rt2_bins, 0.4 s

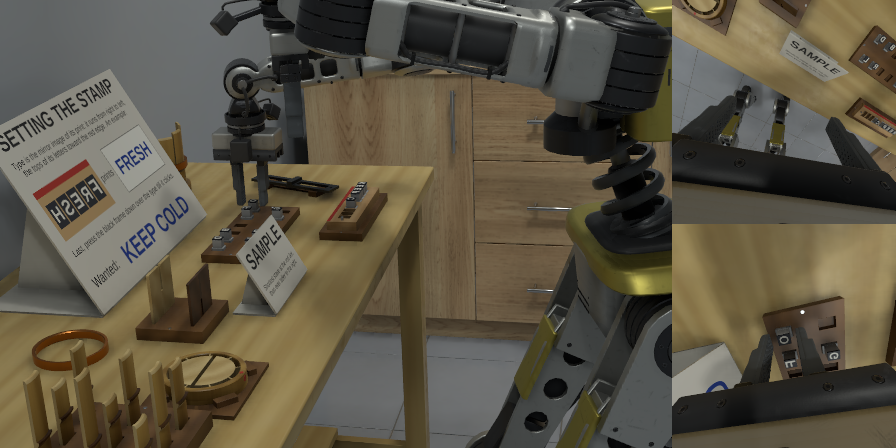R 483 -466 818, 0 0 -100, -96 29 0, 29. L 397 -74 1058, 0 0 -100, 0 -100 0, 110. Base. Camera 384 1370 1427, -2 -94 -34, -100 4 -6

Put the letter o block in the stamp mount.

0 128 128 124 128 128 128 233 128 128 128 128 128 128 0 128 128 128
